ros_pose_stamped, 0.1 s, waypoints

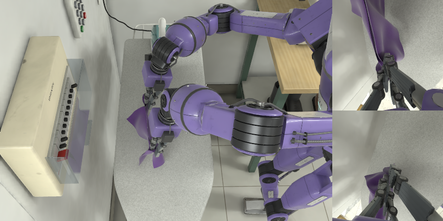R 634 -129 1039, 27 6 -96, -95 -17 -28, 0. L 608 71 1039, 27 4 -96, -95 -16 -28, 0. Camera 568 683 2072, 0 -59 -81, -100 1 -1
right_pose: {position: {x: 0.6342, y: -0.1290, z: 1.0390}, orientation: {x: -0.760, y: 0.635, z: -0.087, w: 0.110}}
right_gripper: {position: 0.0000}
left_pose: {position: {x: 0.6079, y: 0.0708, z: 1.0394}, orientation: {x: -0.756, y: 0.639, z: -0.094, w: 0.103}}
left_gripper: {position: 0.0000}

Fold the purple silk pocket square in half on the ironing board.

right_pose: {position: {x: 0.6260, y: -0.1335, z: 1.0265}, orientation: {x: -0.757, y: 0.638, z: -0.089, w: 0.107}}
left_pose: {position: {x: 0.5989, y: 0.0723, z: 1.0269}, orientation: {x: -0.758, y: 0.637, z: -0.090, w: 0.105}}
